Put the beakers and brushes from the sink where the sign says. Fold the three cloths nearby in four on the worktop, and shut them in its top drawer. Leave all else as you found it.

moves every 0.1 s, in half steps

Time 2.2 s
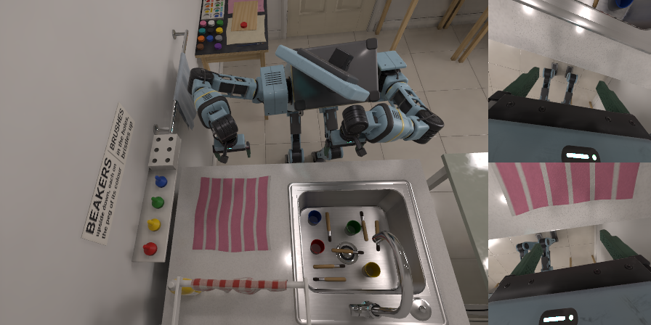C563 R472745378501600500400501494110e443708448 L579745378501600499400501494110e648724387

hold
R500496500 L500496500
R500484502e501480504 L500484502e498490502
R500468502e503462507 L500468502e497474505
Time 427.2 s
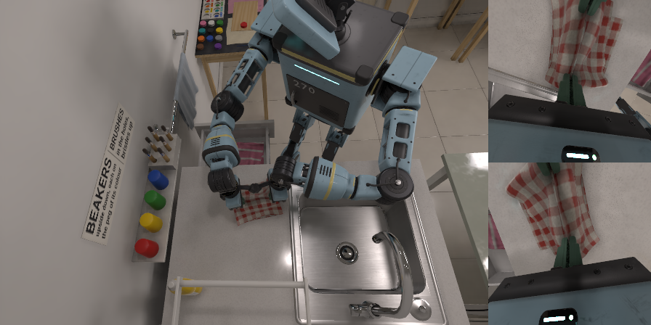C563 R482750333519598500512497401003e472703410 L508747336479598495488502599003e595697322

R499466494 L503468495497500497500
R497466495498500500500 L501468494
R497466495498500500500 L501468494
R497468495498500502500 L501468494498500500500
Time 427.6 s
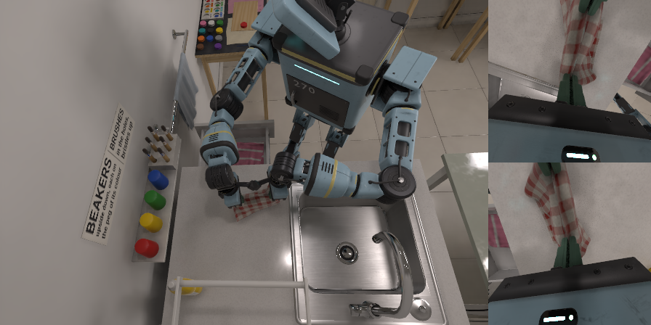C563 R482744332520598498513496401003e472700409 L508741335480598494488504599003e594693321

R499468494498500502500 L503468495
R499466494 L503466495498500498500
R497466493498500500500 L501468494497500497500
R497466493496500499500 L501468494
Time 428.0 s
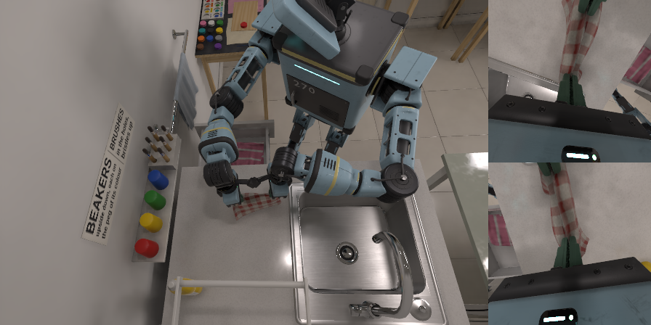C563 R482735330520598496513494401003e473696408 L508732334480598491488506599003e594690321

R497472495 L501474494
R498480498 L503482497e500482498
L502492498
hold
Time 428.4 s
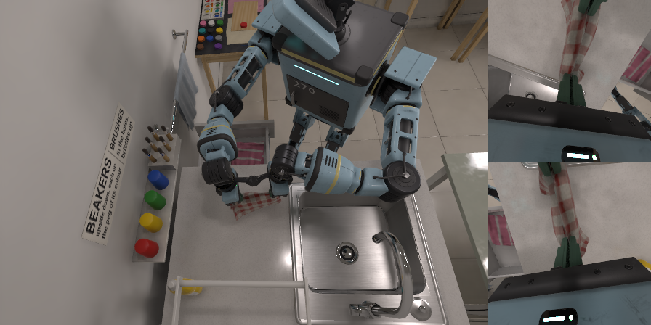C563 R482732329520598496513493401003e473694408 L508729333480598491488506599003e594687321

hold
hold
hold
hold
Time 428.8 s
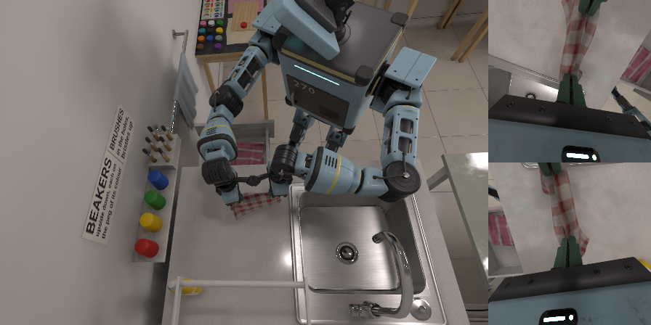C563 R482732329520598496513493401003e473694408 L508729333480598491488506599003e594686321

hold
hold
hold
hold
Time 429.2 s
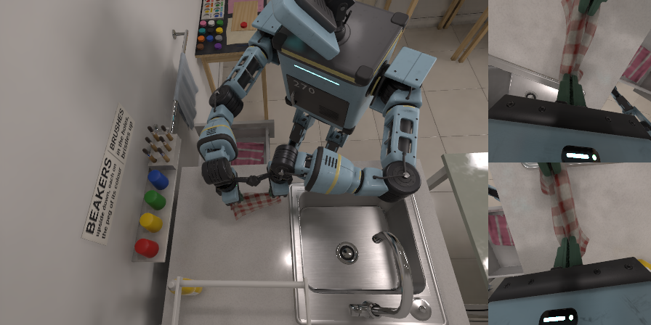C563 R482732329520598496513493401003e473694408 L508729333480598491488506599003e594686321

hold
hold
hold
hold
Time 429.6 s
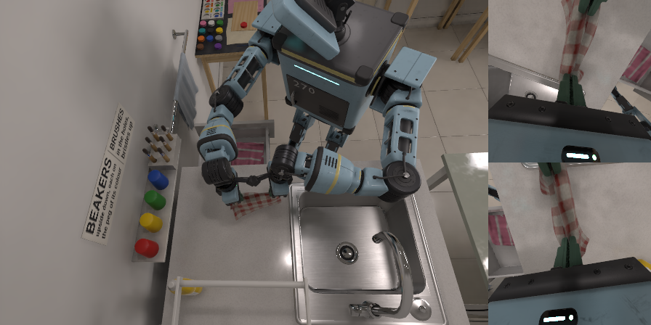C563 R482732329520598496513493401003e473694408 L508729333480598491488506599003e594686321

hold
R496504499498502502500 L500504498496500499500
R496510499496502501500 L500510498494500499500
R494518499492500500500 L500518498492500498500
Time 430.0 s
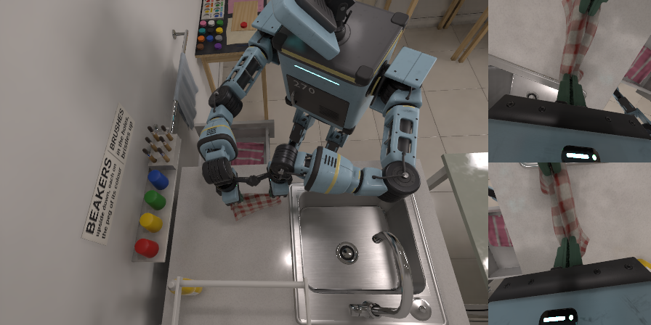C563 R482733329520598493512491401003e472695408 L508730333480597488488509599003e594687321

R496520499490500500500 L500522498490500498500
R495520505492500500500 L501520504492500498500
R496516509492500500500 L500518508492500498500
R495512515494500501500 L499514514492500498500
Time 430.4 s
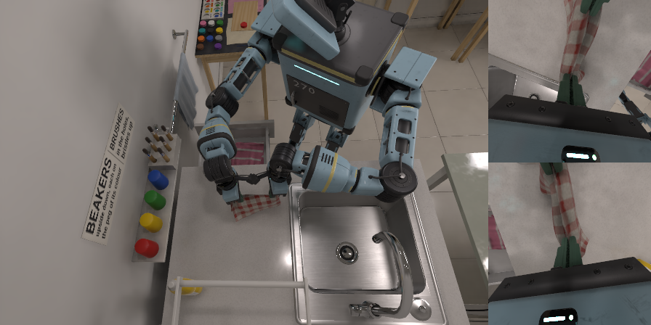C563 R482737330520597487512484402003e468700412 L508734333481597482488515598003e593688321

R496510520494502501500 L500512520494500499500
R495510522494502499500 L500510520494500499500
R495510522496500499500 L500510520
R496508520496500501500 L498508520496500499500
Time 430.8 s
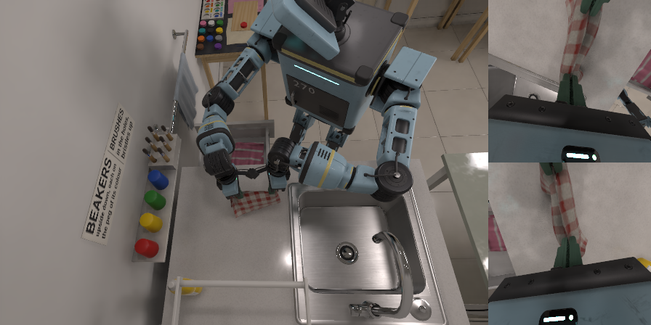C563 R481739335521596483512481403003e463705418 L508736338481596479488519597003e591688322

R496508520494500501500e478512528 L498510520494500499500
R495510522 L499510522494500499500
R495508522496500499500 L497508522494500499500
R495512522496500499500 L498510520
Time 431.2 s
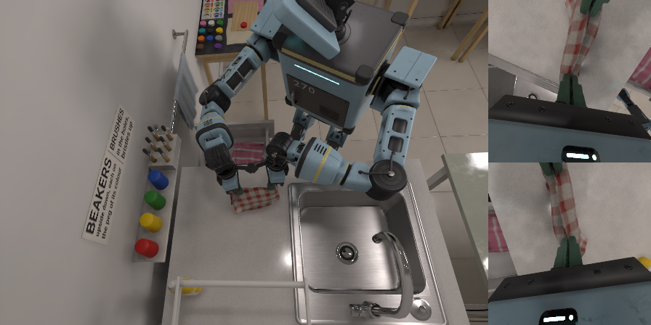C563 R481741339521596480512477403003e459708423 L507738342482595475488523597003e588689323

R496510520494500499500 L498510520496500499500
R496510518 L500510518494500499500
R496512518496500501500 L500512518494500499500
R496514518496500501500 L498514518496500499500
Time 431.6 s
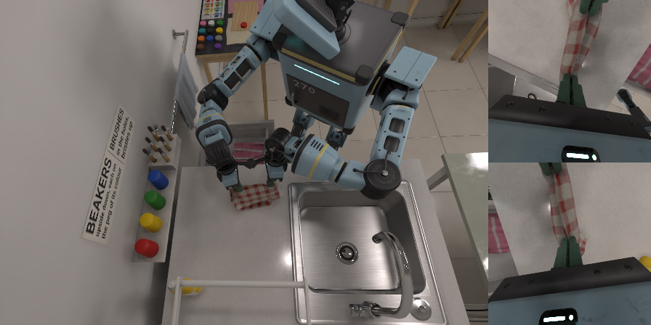C563 R480743343522595477512474404003e456712428 L507741346482594472488526596003e585690324

R496514520496500499500 L498514518496500499500
R496514518496500499500 L499512516496500499500
R496514518496500501500 L498512518496500499500
R496514518496500501500 L500514518496500499500
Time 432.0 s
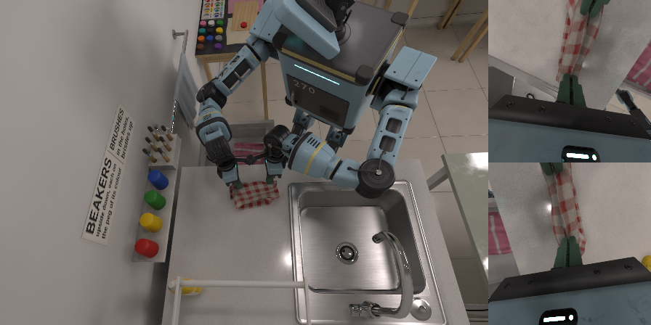C563 R480746346522594474512471405003e454716433 L506743349482594469488529595003e582691326

R496512518496500499500 L500514518496500499500
R499510514496500499500 L499510514
R498508510 L498506510498500498500
L499504504
